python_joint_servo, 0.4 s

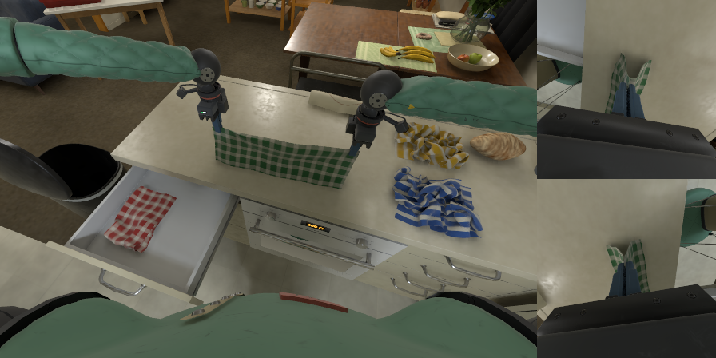R joints 80 62 -91 127 -100 85 -10, 594 -267 1067, 0 -1 -100, -97 25 0, 3. L joints 98 44 -113 112 89 -72 -38, 703 170 1065, -1 0 -100, 97 -25 -1, 3. Torso joints 830. Base. Head 0 55. Camera 130 -1 1581, 57 0 -82, 0 -100 0
right.servo_j([1.393, 1.084, -1.595, 2.222, -1.751, 1.483, -0.169])
right.gripper.move(0.003)
left.servo_j([1.717, 0.771, -1.964, 1.963, 1.561, -1.262, -0.655])
left.gripper.move(0.003)
torso.move(0.830)
base.move(0.000, 0.000, 0.000)
head.move(-0.002, 0.959)

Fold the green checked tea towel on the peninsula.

right.servo_j([1.424, 1.134, -1.574, 2.301, -1.710, 1.518, -0.145])
right.gripper.move(0.004)
left.servo_j([1.763, 0.792, -1.958, 2.048, 1.584, -1.287, -0.601])
left.gripper.move(0.002)
torso.move(0.828)
